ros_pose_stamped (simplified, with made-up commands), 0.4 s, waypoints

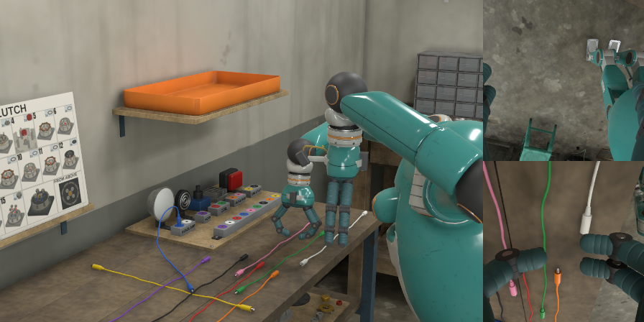R 406 -175 70, 2 13 -99, -99 17 0, 27, tips 0 -23 130, 12 21 131, -12 21 130. L 232 371 325, 0 0 -100, 0 -100 0, 126, tips 0 75 145, 12 -74 147, -12 -74 147. Base. Camera 121 1523 752, 24 -93 -26, -97 -25 0
right_pose: {position: {x: 0.4063, y: -0.1747, z: 0.0697}, orientation: {x: -0.644, y: 0.762, z: 0.043, w: 0.053}}
right_gripper: {position: 0.0270}
right_thumb: {thumb_x: 0.0000, thumb_y: -0.0227, thumb_z: 0.1297}
right_index: {index_x: 0.0115, index_y: 0.0213, index_z: 0.1306}
right_middle: {middle_x: -0.0115, middle_y: 0.0214, middle_z: 0.1304}
left_pose: {position: {x: 0.2325, y: 0.3705, z: 0.3253}, orientation: {x: 1.000, y: 0.000, z: 0.001, w: 0.000}}
left_gripper: {position: 0.1261}
left_thumb: {thumb_x: 0.0000, thumb_y: 0.0751, thumb_z: 0.1454}
left_index: {index_x: 0.0115, index_y: -0.0740, index_z: 0.1466}
left_middle: {middle_x: -0.0115, middle_y: -0.0740, middle_z: 0.1466}
base: {forward: 0.0000, left: 0.0000, turn_left: 0.000}

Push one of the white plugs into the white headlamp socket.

right_pose: {position: {x: 0.3848, y: -0.1628, z: 0.0550}, orientation: {x: -0.593, y: 0.801, z: 0.048, w: 0.066}}
right_gripper: {position: 0.0273}
right_thumb: {thumb_x: 0.0000, thumb_y: -0.0235, thumb_z: 0.1300}
right_index: {index_x: 0.0115, index_y: 0.0214, index_z: 0.1305}
right_middle: {middle_x: -0.0115, middle_y: 0.0213, middle_z: 0.1305}
left_pose: {position: {x: 0.2326, y: 0.3703, z: 0.3252}, orientation: {x: 1.000, y: 0.000, z: 0.000, w: 0.000}}
base: {forward: -0.0001, left: 0.0000, turn_left: 0.000}
